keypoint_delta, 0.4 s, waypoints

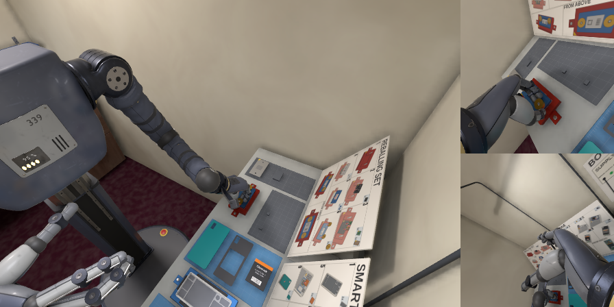R -199 269 130, 59 0 81, 80 9 -59, 96, tips 15 -12 123, 21 106 124, 4 106 125, -13 107 122, -28 104 102. L -1 700 456, 0 100 0, -79 0 -62, 23, tips 15 -27 124, 24 -66 125, 6 -65 125, -10 -40 66, -22 -39 59. Camera 739, -4 70 71, 100 5 0

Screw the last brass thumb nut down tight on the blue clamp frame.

R500500501 L499500500516501511487500492t500495499i500507500m500504499r500500500l500500500
